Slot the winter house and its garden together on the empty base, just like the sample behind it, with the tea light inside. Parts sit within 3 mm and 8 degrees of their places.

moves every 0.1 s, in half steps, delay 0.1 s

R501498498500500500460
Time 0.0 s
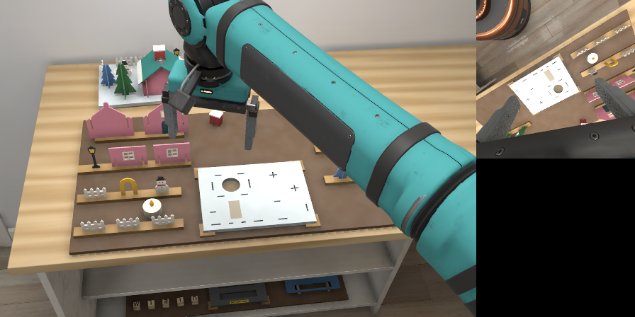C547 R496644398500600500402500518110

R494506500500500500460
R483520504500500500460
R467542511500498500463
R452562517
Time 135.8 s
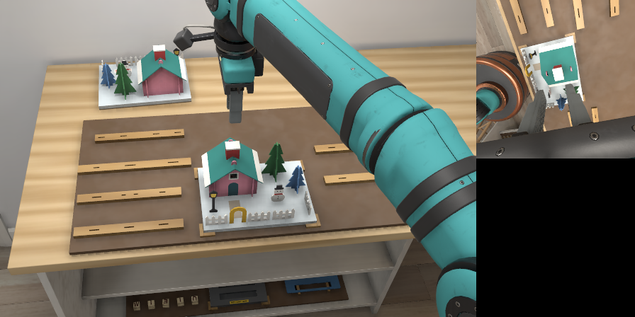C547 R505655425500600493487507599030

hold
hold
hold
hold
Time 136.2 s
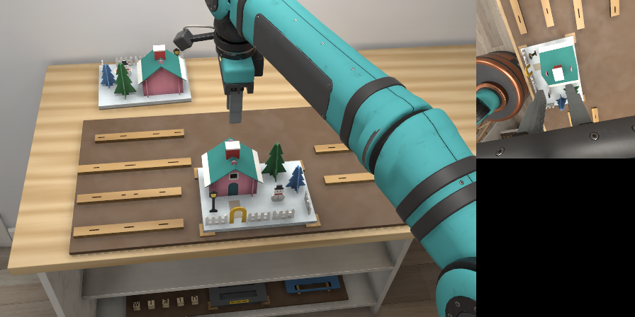C547 R505655425500600493487507599030

hold
hold
hold
hold
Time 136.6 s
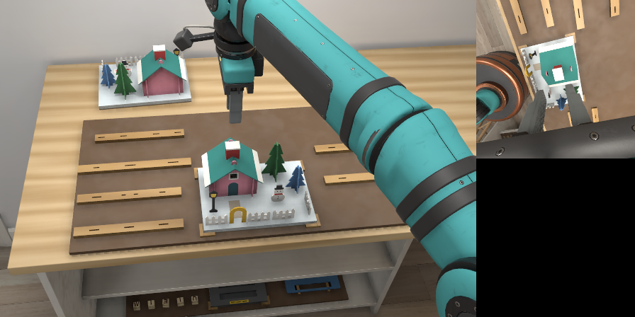C547 R505655425500600493487507599030

done
